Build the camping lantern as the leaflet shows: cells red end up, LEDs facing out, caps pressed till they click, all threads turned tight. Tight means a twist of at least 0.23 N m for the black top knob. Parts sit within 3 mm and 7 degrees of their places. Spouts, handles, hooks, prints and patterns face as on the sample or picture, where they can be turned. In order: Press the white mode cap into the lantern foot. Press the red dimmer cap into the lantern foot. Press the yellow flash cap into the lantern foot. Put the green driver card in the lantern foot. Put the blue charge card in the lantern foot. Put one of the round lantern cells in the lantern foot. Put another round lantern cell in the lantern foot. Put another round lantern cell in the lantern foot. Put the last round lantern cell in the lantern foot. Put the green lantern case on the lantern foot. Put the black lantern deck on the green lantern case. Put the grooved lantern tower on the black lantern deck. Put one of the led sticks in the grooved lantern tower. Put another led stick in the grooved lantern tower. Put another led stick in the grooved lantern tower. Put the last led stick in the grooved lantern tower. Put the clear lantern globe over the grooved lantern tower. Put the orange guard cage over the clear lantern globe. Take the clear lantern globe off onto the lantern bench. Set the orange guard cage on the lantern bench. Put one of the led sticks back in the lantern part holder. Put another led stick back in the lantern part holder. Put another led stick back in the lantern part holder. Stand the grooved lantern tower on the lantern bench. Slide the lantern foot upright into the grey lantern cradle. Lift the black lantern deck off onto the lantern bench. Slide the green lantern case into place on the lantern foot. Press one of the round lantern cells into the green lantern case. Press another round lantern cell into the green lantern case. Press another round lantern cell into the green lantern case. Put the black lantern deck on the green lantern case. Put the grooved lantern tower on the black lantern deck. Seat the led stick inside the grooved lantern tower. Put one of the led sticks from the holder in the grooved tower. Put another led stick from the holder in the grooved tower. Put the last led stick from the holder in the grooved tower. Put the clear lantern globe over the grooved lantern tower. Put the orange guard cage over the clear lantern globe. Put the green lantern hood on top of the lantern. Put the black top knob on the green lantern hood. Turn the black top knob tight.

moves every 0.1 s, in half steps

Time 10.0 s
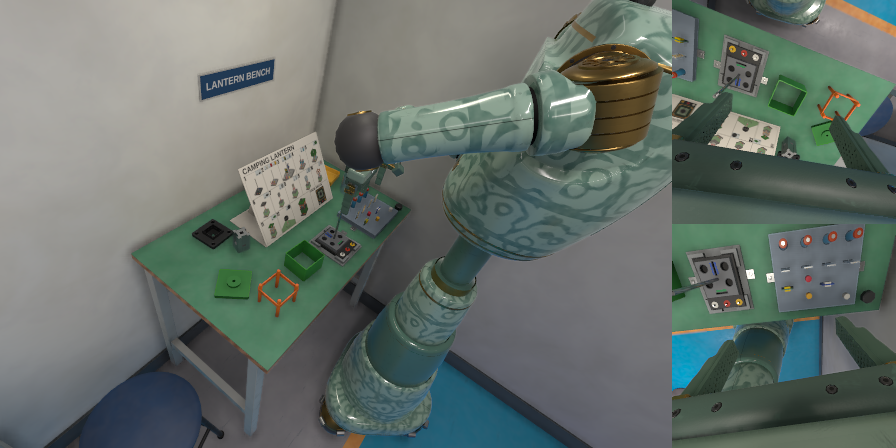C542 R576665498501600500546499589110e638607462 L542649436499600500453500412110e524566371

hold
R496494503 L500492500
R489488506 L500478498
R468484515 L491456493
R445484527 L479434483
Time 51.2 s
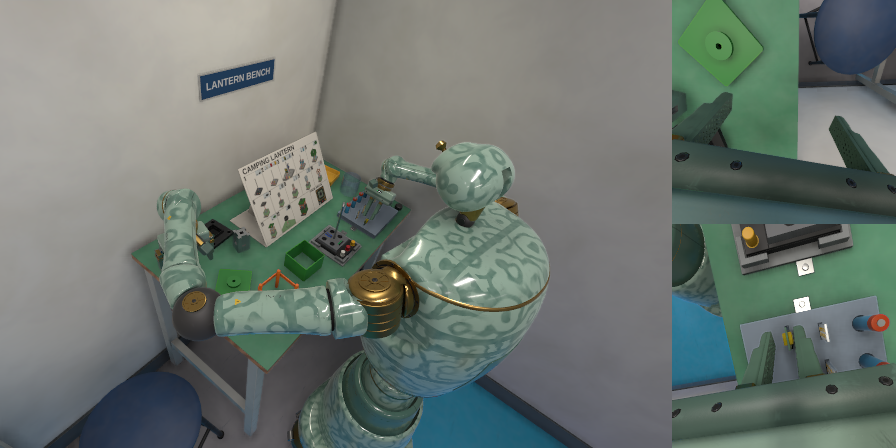C542 R575717501476591466417500556023e653658490 L436697399499600501424500435110e467643332

R500522502
R500528502
R500524502502502500500
R500518502
hold
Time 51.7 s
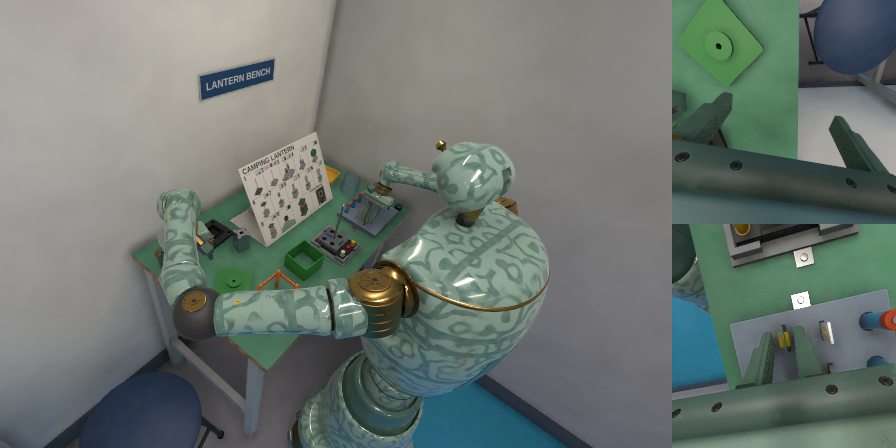C542 R575723501476591466418500557023e652661490 L436697399499600501424500435110e467643332

R500502500
hold
R500498500500500500478
hold
hold
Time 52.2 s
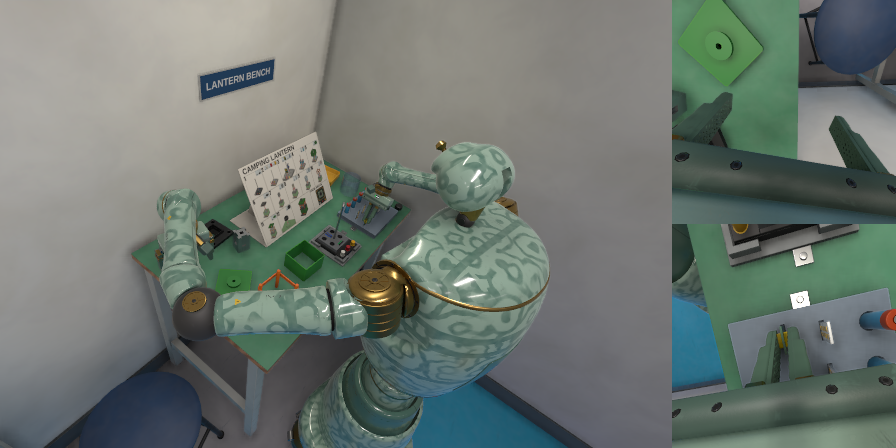C542 R574724501476591466418500557010e652661490 L436698399499600501424500435110e467643332

hold
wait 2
R502488498
R502476498
R499460496
R492452487
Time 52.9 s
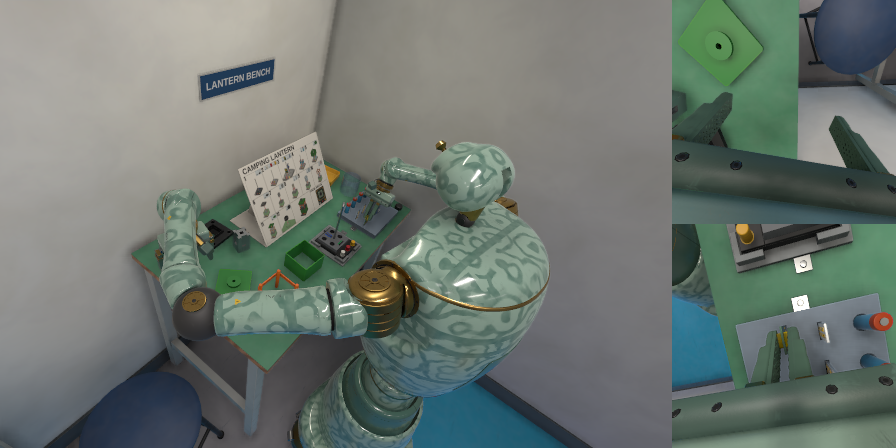C542 R574719501476591466418500557010e653659490 L436698399499600501424500435110e467643332

R477456467
R461466445
R449476429
R444486424500500502500
R441492422
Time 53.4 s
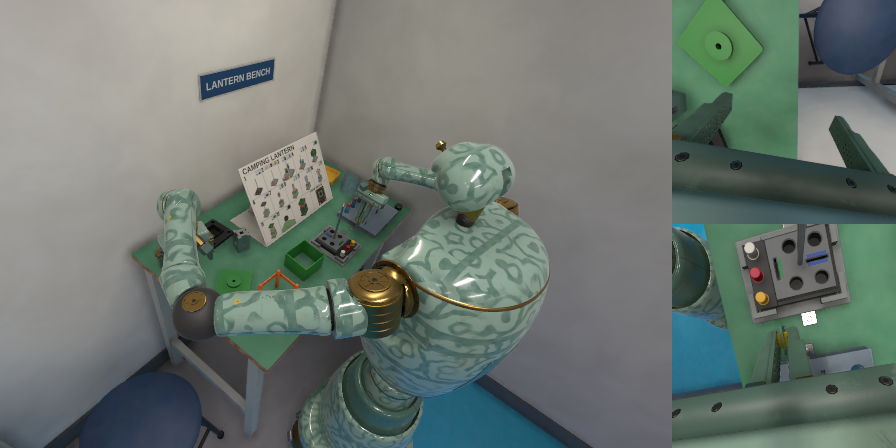C542 R563711486476591467418499557010e648658492 L436698399499600501424500435110e467643332

R443498422
R446504425498500502500
R451510433
R466518453500500502500
R482522474
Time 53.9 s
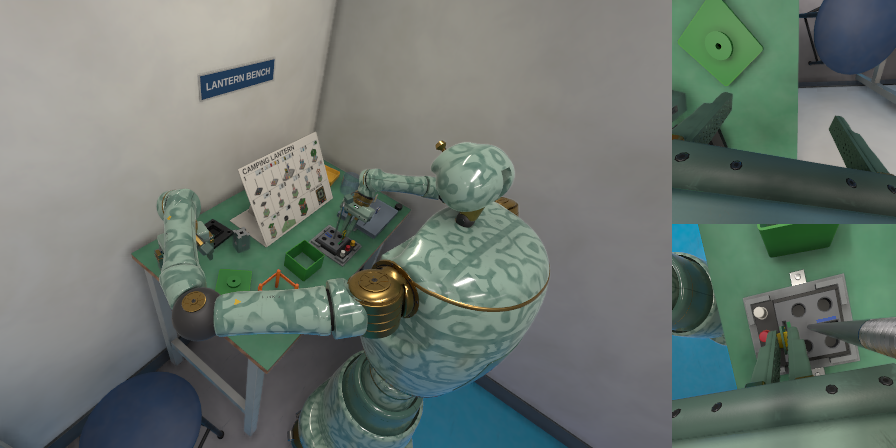C542 R549713468475591467418498557010e636663490 L436698399499600501424500435110e467643332

R495518491
R500512498
hold
hold
R502500500
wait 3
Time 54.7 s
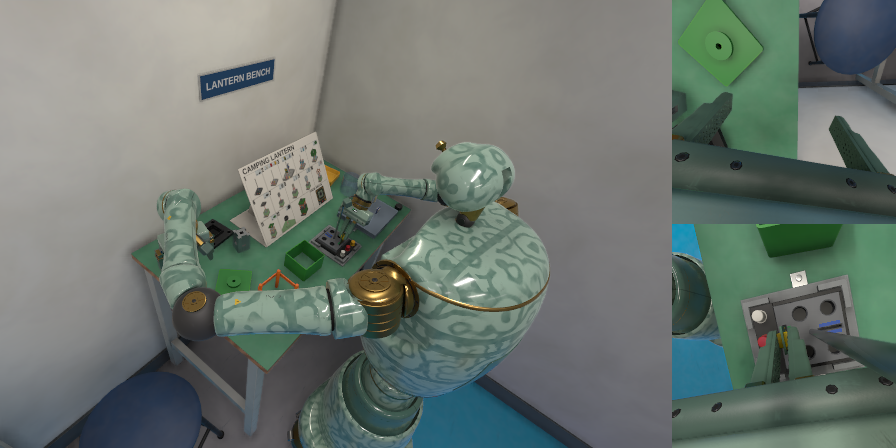C542 R548716467474591467418498557010e635665490 L436698399499600501424500435110e467643332

R500504500
R500512500
R500518500
R500518500
R502520498
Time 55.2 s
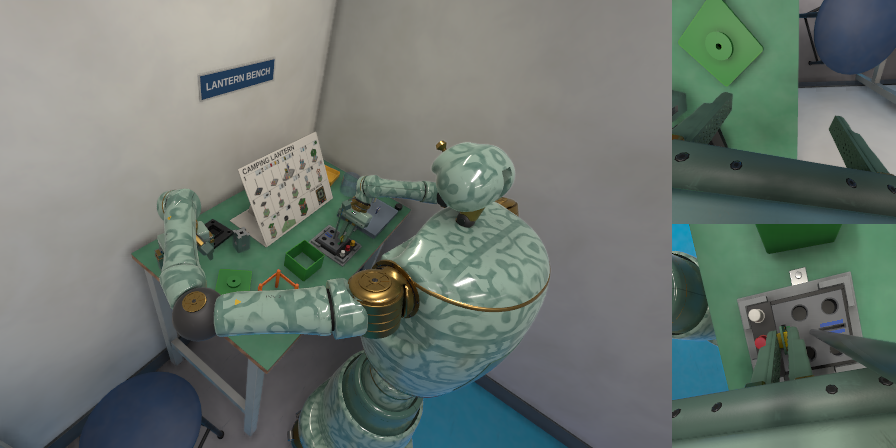C542 R548719467474591467418498557010e635666489 L437697399499600501424500435110e467643332

R502524498
R500526500
R500524500
hold
hold
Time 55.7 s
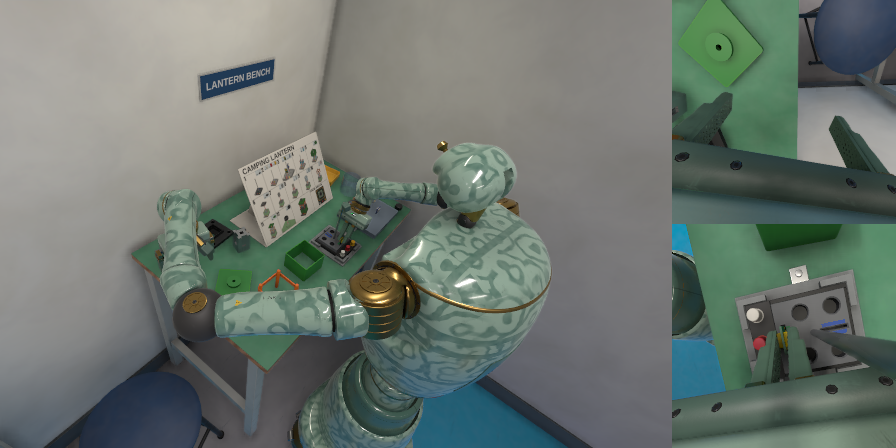C542 R548721467474591467418498557010e635667488 L437697398499600501424500435110e467643332

hold
hold
R502514500
R502504500500500498510
R502502498500500498509
R500502498
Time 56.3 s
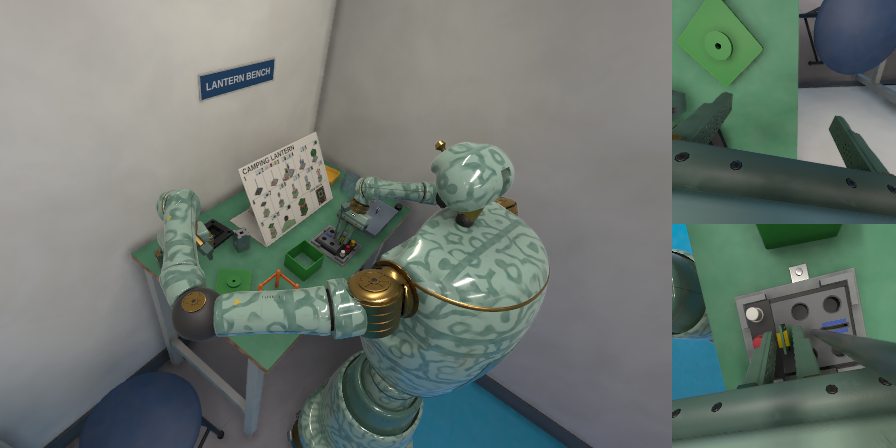C542 R548721467475591466418499557019e635667488 L436698399499600501424500435110e467643332

hold
hold
hold
R500486500
R502472500
